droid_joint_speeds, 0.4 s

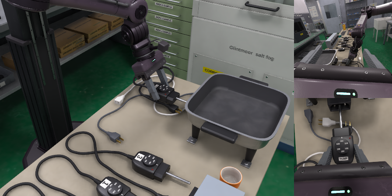R joints 89 16 -111 90 -60 -28 -18, 555 -25 45, 47 0 -88, 0 -100 0, 54. L joints 11 82 -6 98 -33 66 -132, 493 281 361, 20 -98 -7, -95 -18 -25, 110. Torso joints 773. Camera 953 -701 607, -44 66 -60, 83 55 0

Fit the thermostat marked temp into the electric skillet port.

[-0.01, -0.04, 0.01, -0.21, 0.07, 0.09, -0.15, 0.62, 0.00, 0.00, 0.00, 0.00, 0.00, 0.00, 0.00, 0.00, 0.000]
